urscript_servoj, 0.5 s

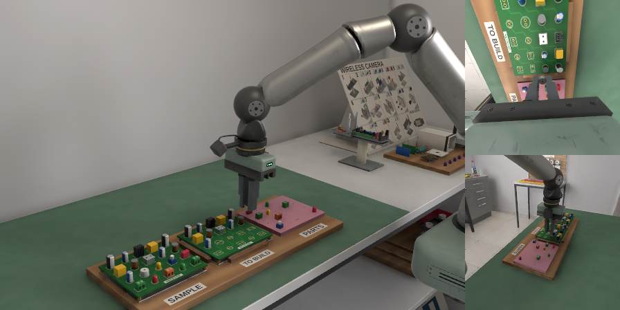R joints -40 36 15 87 -10 58 -33, 407 441 933, 0 0 -100, 100 0 0, 14. Torso joints 478. Camera -306 1200 1397, 67 -67 -32, -70 -72 3
servoj([-0.7023, 0.6272, 0.2542, 1.5220, -0.1714, 1.0176, -0.5686])
rq_move(222)
set_torso([0.478])

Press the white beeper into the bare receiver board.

servoj([-0.8584, 0.8079, 0.2544, 1.2211, -0.1980, 1.1351, -0.4494])
rq_move(254)
